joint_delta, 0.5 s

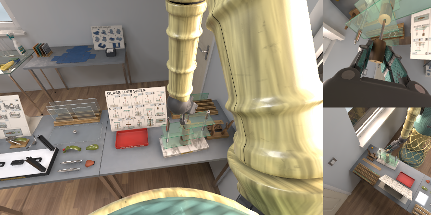R joints 145 -2 -4 140 53 39 -1, 568 -377 355, 41 -57 -71, 81 58 1, 32. Torso joints 811. Base. Head -23 45. Camera 125 -32 894, 65 -27 -70, -38 -92 0

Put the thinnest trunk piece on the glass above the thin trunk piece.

R407528515480453568560490 B500500500 E501500
